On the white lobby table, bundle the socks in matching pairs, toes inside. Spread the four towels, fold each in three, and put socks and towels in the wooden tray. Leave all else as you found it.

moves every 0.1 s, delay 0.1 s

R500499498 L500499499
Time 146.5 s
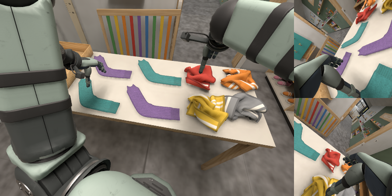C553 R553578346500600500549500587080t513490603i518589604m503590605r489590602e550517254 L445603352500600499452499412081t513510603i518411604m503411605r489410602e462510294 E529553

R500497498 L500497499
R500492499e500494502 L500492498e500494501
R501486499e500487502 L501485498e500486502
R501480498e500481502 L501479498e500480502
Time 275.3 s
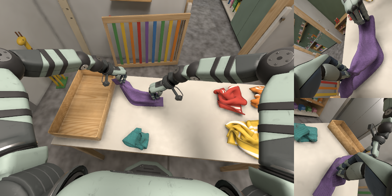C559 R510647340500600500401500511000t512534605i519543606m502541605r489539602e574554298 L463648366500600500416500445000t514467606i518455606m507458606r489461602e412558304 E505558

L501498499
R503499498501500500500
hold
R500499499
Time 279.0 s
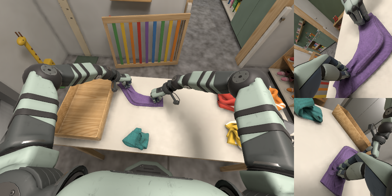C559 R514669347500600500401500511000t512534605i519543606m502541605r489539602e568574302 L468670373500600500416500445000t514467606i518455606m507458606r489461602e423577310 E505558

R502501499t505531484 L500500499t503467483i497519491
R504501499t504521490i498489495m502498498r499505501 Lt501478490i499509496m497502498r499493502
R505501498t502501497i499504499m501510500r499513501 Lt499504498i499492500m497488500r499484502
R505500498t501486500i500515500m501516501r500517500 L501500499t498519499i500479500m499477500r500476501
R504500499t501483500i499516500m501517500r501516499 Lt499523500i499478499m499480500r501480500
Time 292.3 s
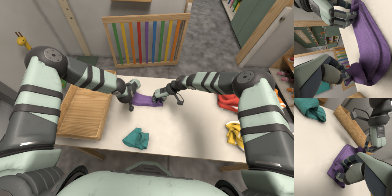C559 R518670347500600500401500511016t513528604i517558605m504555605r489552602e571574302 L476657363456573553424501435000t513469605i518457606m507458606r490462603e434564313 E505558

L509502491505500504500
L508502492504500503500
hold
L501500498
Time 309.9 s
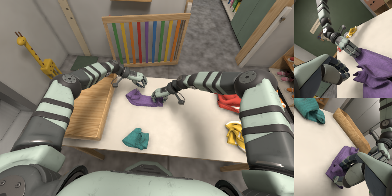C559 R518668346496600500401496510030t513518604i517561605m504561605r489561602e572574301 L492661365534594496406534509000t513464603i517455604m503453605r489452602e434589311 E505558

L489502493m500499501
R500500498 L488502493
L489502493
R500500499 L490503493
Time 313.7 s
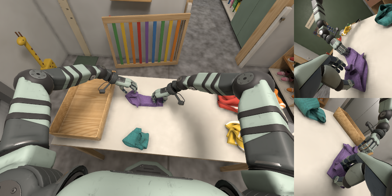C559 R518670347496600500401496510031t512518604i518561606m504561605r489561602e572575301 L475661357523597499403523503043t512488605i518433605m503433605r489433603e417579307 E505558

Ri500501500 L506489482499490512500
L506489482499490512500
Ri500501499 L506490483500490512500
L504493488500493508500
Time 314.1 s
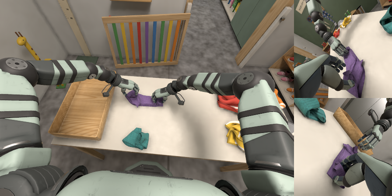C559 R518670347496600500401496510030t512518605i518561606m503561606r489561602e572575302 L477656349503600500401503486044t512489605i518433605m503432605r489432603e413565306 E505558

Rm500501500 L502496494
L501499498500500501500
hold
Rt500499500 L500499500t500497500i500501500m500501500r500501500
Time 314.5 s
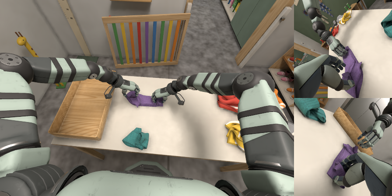C559 R518670347496600500401496510031t512518605i518562605m503561605r489561602e572575302 L477655348500600500401500484044t512489605i518433605m503432605r489432603e413563306 E505558

L496500506500502496500t500493500i500504500m500505500r500505500
Rm501500500 L491502514500506491500t500490500i500507500m500508500r500508500
Ri500500501 L488504519500509488500t500489500i500510500m500510500r500510500
Rt501499500 L487504521501510487500t500488500i500511500m500511500r500511500
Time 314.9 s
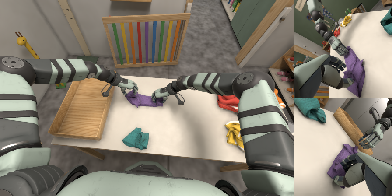C558 R518670347496600500401496510031t512518605i518562605m503561605r489561602e572575302 L475656352508600500401508490031t512481605i518438605m503438606r489438603e413566306 E505558

L487503520501510487500i500512500m500511500r500511500
Ri500499500 L488503520501509488500t500495500i500505500m500506500r500506499
L493506514501507491500t500496500i500505500m500505500r500505499
Rm499501500 L499510506501504494500t501496498i500502499m500502499
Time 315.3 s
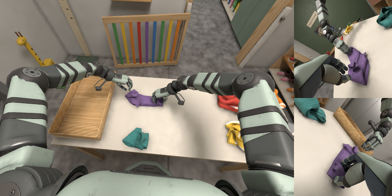C559 R518670347496600500401496510030t513518605i518561606m504561605r489561602e572575302 L470658361526597499403526503011t512472605i518449605m503449606r489449602e415577307 E505558

L505511501500503496500t500498500i500501500r501500500
L506511499500502497500i500501500m500501500r500501500
L506510499500502497500t500501500i500501500
L505511500500502497500
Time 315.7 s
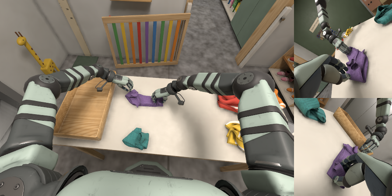C559 R518670347496600500401496510031t513518605i518561606m503561605r489561602e572575302 L471663361532595497405532507006t513470605i518450605m503451605r489451602e419585308 E505558

L504510500500502498500i500501500
Ri500500499 L502509499
L501508498
Ri500501499 L501508498
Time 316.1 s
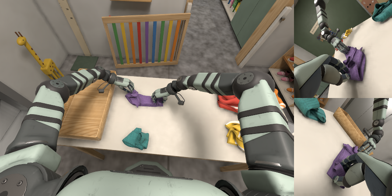C559 R518670347496600500401496510031t513518605i518561605m503561605r489561602e572575302 L473667362534594497406534510006t513470604i518452605m503451606r489451602e423592308 E505558

L500505498
L500501499
Rt500499500i500500501m501500500
hold
hold
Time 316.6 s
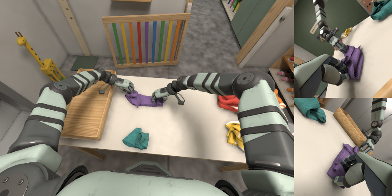C559 R518670347496600500401496510031t513518604i518561605m504561605r489561602e572575302 L473669362534594497406534510006t513470604i518452605m503451606r489451602e424594308 E505558

hold
hold
L501499498
Rm499500501
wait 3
Rt501499500
hold
Rm500501500
hold
R500502499t500503500i500496500m500496500r500496500
R499503499t500504500i500495500m500495500r500495500
R498503499i500495500m500495500r500495500
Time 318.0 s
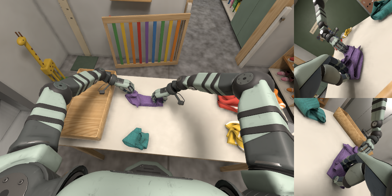C559 R518670347496600500401496510029t513518604i518559605m503559605r489560602e572575302 L473669361534594497406534509006t513470604i518452605m503451606r489451602e424594308 E505558

R498503498t500504500i500494500m500495500r500495500
R499503498t500504500i500494500m500495500r500495500
R499503498t500504500i500494500m500495500r500495500
R498503499t500504500i500494500m500495500r500495500
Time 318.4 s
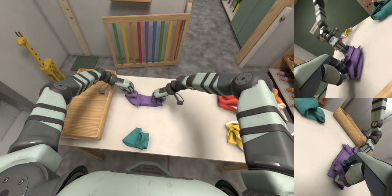C559 R517670347496600500401496510018t513522604i518552606m503553605r489553602e571575302 L473669362534594497406534509006t513470604i518452605m503451606r489451602e424594308 E505558

R498503499t500504500i500494500m500495500r500495500
R499503498t500504500i500494500m500495500r500495500
R499503498t500505500i500493499m500495500r500494500
R499503498t500505500i500493499m500495500r500494500
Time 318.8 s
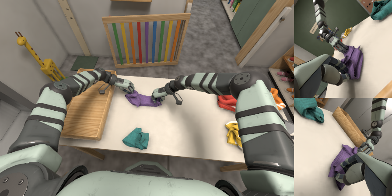C559 R516670347496600500401496510009t512525605i518547606m503548605r489548602e571576302 L473669362534594497406534509006t513470604i518452605m503451606r489451602e424594308 E505558

R499504498t500506500i500493499m500495500r500494500
R499504498t500507500i500494499m500495500r500494500
R500504498t500502499i500494498m500495500
Rm500494500
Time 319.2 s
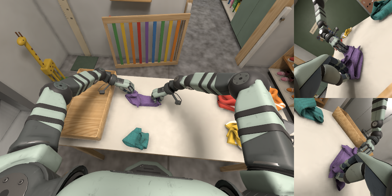C558 R515670348496600500401496510005t512525606i518542606m503543606r489541603e570576302 L473669362534594497406534509006t513470604i518452605m503451606r489451602e424594308 E505558

Rt501517495i499492497m501497498r500498499
Rt503529490i498487494m501495496
Rt504537484i497483491m501493495
Ri497482491
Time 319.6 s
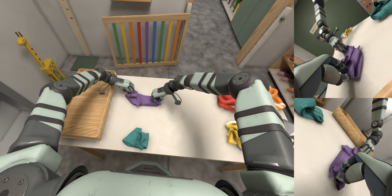C558 R515670347496600500401496510002t512527605i517542605m504542605r489538602e570576302 L473669362534594497406534509006t513470604i518452605m503451606r489451602e424594308 E505558

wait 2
Ri497481490
Rt504534484
R500502498
R499498498500500500500
R498495498500500501500i497480490
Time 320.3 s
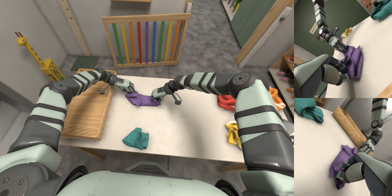C559 R515670348496600500401496510002t512528605i518542606m504543606r489538602e570576302 L473669362534594497406534509006t513470604i518452605m503451606r489451602e424594308 E505558

R497493499
R497491499500500502500m500490494
R497491499
R497491499
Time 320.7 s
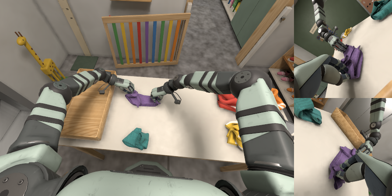C559 R513667347495600500401495510000t512530605i518543606m503543606r489538602e570574302 L473669361534594497406534509006t513470604i518452605m503451606r489451602e424593307 E505558

R497491499501500501500
R496491499
R495490499
R494490499
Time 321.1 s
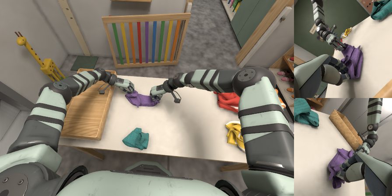C559 R512664347494600501401493510000t512531605i518543606m501542605r489538602e571572302 L473669361534594497406534509006t513470604i518452605m503451606r489451602e424593307 E505558

R493491499
R493491500
R494491500499500499500e496499501
R494490499
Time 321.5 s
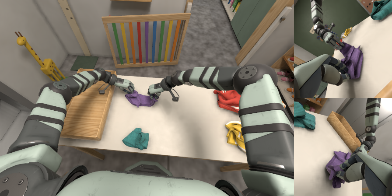C559 R509660347494600501401493510000t512531605i518543606m501542605r489538602e569569302 L473669361534594497406534509006t513470604i518452605m503451606r489451602e424594307 E505558

R494490499
R493491499501500499500
R491493500
R490494499500500498500
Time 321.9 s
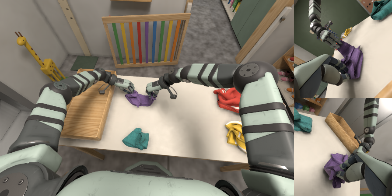C559 R506657348495600501401495510000t512531605i518543606m501542605r489538602e568567302 L473669361534594497406534509006t513470604i518452605m503451606r489451602e424594307 E505558

R490494500
R490494500500500498500
R490494500
R490494500500500498500
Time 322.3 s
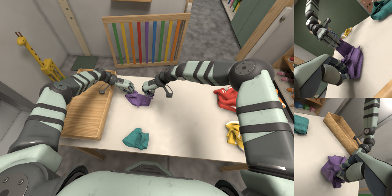C559 R502654348498600500401498510000t512531605i518543606m501542605r489538602e564565303 L473669361534594497406534509006t513470604i518452605m503451606r489451602e424594307 E505558

R491494499
R493495499500500499500
hold
hold
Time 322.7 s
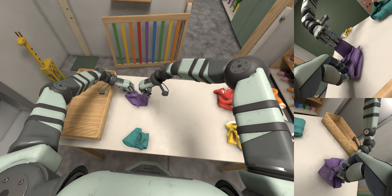C559 R498652349500600500401500510000t512531605i518543606m501542605r489538602e561564303 L473669361534594497406534509006t513470604i518452605m503451606r489451602e424594307 E505558

hold
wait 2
R502499498
hold
hold
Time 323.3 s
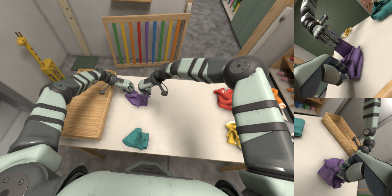C559 R498652348500600500401500510000t512531605i518543606m501542605r489538602e561564303 L473669361534594497406534509006t513470604i518452605m503451606r489451602e424594307 E505558

hold
R498495499
R495490499
R494488499
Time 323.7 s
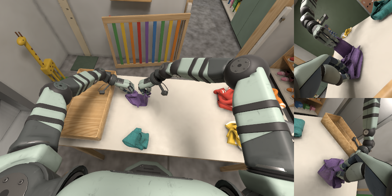C559 R497651349500600500401500510000t512531605i518543606m501542605r489538602e560563303 L473669361534594497406534509006t513470604i518452605m503451606r489451602e424594307 E505558

R494488499
R494488499
R494488499 L501498498
R493493500500500499500 L498494498
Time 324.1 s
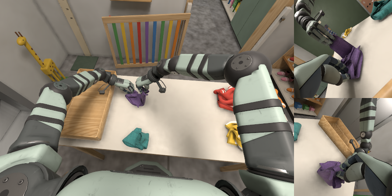C559 R494646349500600500401500510000t512531605i518543606m501542605r489538602e559560303 L473669361534594497406534509006t513470604i518452605m503451606r489451602e424594307 E505558

R492497500 L495489498
R492499499500500498500 L494487499
R493499499 L494487499
R493499499500500498500 L495487499
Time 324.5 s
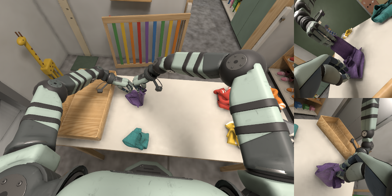C559 R490645349502600500401502510000t512531605i518543606m501542605r489538602e555559303 L470665361534594497406534509006t513470604i518452605m503451606r489451602e421590307 E505558

R493500499 L494486499
R492501500500500498500 L493484499500500501500
R491503500500500498500 L490483498500500502500
R490504500500500498500 L489482498500500503500
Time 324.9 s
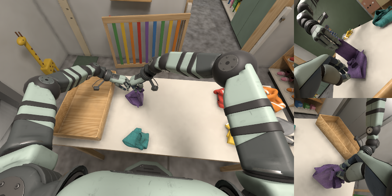C559 R487645350505600500401505510000t512531605i518543606m501542605r489538602e551560303 L468660362533594497406533509006t513470604i518452605m503451606r489451602e418586307 E505558

R491504500500500498500 L489481499501500503500
R492504500500500498500 L489481499501500503500
R491504500500500498500 L489481499500500503500
R491504500500500498500 L489481499500500503500
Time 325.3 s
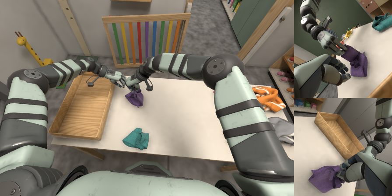C559 R483647350508600499401508510000t512531605i518543606m501542605r489538602e546562303 L462652362529596498405529509006t513470604i518452605m503451606r489451602e414578306 E505558

R491505500500500497500 L488481498500500503500
R492507500500500497500 L486484497500499504500
R492509499500500497500 L483486496500499504500
R493510499500500497500 L482487497501499504500
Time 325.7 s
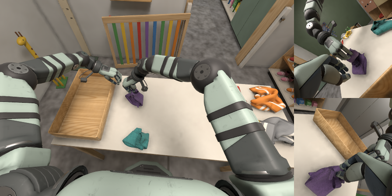C559 R479650351512599499401512510000t512531605i518543606m501542605r489538602e539565302 L456645362524597498403524509006t513470604i518452605m503451606r489451602e411570305 E505558

R493510500500500497500 L481487497501498504500
R493510500500500497500 L482487496500498504500
R493510500500500497500 L482488496500499504500
R495510499500500497500 L485491495500498504500
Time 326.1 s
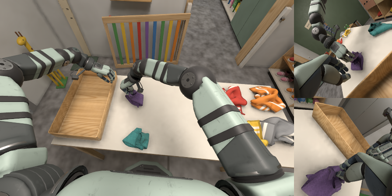C559 R476655351516599498402517510000t512531605i518543606m501542605r489538602e533570301 L448640361519598499402519506006t513470604i518452605m503451606r489451602e408564302 E505558

R497510499500500498500 L488494494500497503500
R498509498500500498500 L489495494500497502500e492498494
R499508498 L490496494500497502500
R500504498 L494497496
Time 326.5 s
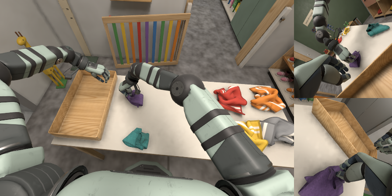C559 R474659352520598498403520510000t512531605i518543606m501542605r489538602e527576299 L442638359515599499401515502006t513470604i518452605m503451606r489451602e404560299 E505558

R501501498 L498499498500499501500
hold
hold
hold
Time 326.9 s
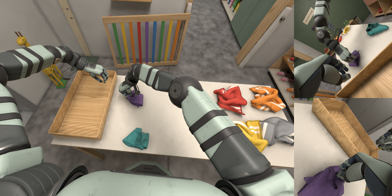C559 R474660352520598498403520510000t512531605i518543606m501542605r489538602e526578299 L441638359514599500401514501006t513470604i518452605m503451606r489451602e403560298 E505558

hold
R501498497
Re498506499
R502499497
hold
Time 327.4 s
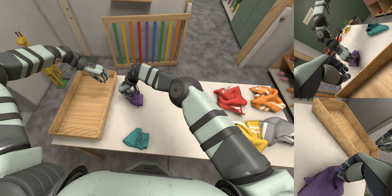C559 R474660351520598498403520510000t512531605i518543606m501542605r489538602e527578299 L441638359514599500401514501006t513470604i518452605m503451606r489451602e403560298 E505558

hold
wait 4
R502502498500500503500
R502506498501500506500
R503508498501500507500
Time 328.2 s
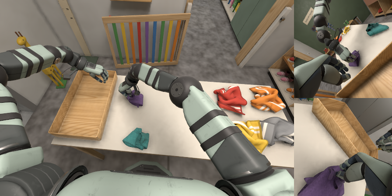C559 R474661351519598498402519510000t512531605i518543606m501542605r489538602e528578299 L441638359514599500401514501006t513470604i518452605m503451606r489451602e403560298 E505558

R502508498501500507500
hold
R501501498
hold
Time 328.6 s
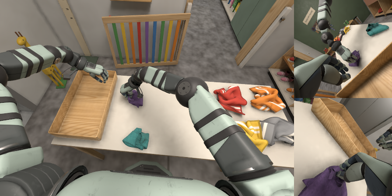C559 R474664351510599499401510510000t512531605i518543606m501542605r489538602e532580301 L441638359514599500401514501006t513470604i518452605m503451606r489451602e403560298 E505558

hold
R502499498m503491496
Rt503523490i498487494m502496497r500504501
Rt502506497i499501499m501506500r500508500
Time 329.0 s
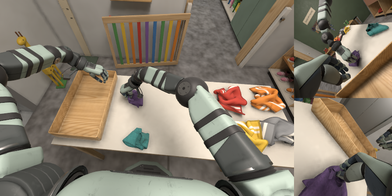C559 R474664351510599499401510510000t512531605i518543606m504542605r489538602e532580301 L441638359514599500401514501006t513470604i518452605m503451606r489451602e403560298 E505558

Rt500494500i499511500m499512500r500513501
Rt500491500i498513500m500511500r500513500 L501499498
Rt500490500i498512499m500509500
Rt500494500i499505499m500504500r500506500
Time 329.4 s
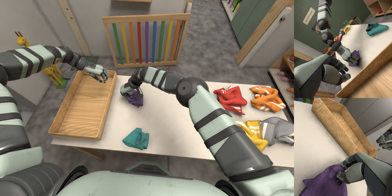C559 R474664351510599499401510510011t513528604i518551606m503552605r489550603e532580301 L441638359514599500401514501006t513470604i518452605m503451606r489451602e403560298 E505558

Rt500499500m500501500
Ri500498500
hold
hold
hold
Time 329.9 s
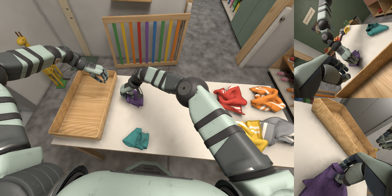C559 R474664351510599499401510510019t513523604i517555605m503555605r489556603e532580301 L441638359514599500401514501006t513470604i518452605m503451606r489451602e403560298 E505558

hold
R498498498500500502500
R495497499500500504500
R494496499500500505500
R494495499501500505500
